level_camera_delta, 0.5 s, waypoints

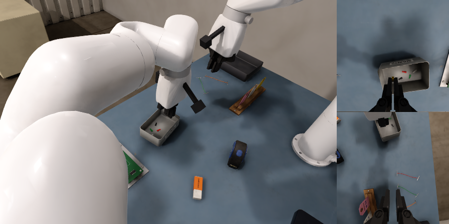R 192 405 621, -17 98 -12, -61 -1 79, 12. L 50 486 474, 0 100 0, -69 0 -72, 3. Camera 572, 7 72 69, 100 -9 0

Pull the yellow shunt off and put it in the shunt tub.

R500500500 L501509501500500500497
